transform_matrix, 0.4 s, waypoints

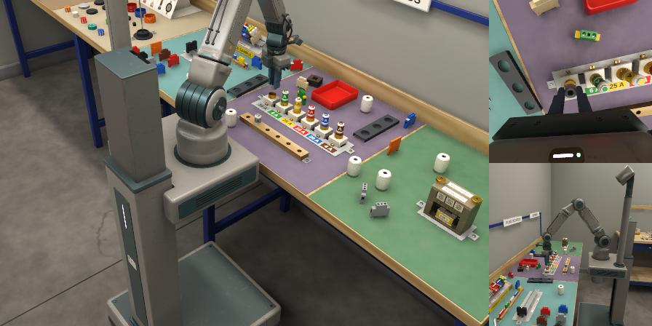R 511 184 87, 0 0 -100, -13 -99 0, 22. Base. Camera -608 -948 968, 52 59 -62, 77 -64 3
matrix: 0.992 -0.125 0.004 0.511 -0.125 -0.992 -0.004 0.184 0.005 0.003 -1.000 0.087; gripper: 0.022
base: 0.000 0.000 0.000

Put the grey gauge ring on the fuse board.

matrix: 0.992 -0.126 0.007 0.511 -0.126 -0.992 -0.004 0.184 0.007 0.003 -1.000 0.076; gripper: 0.000
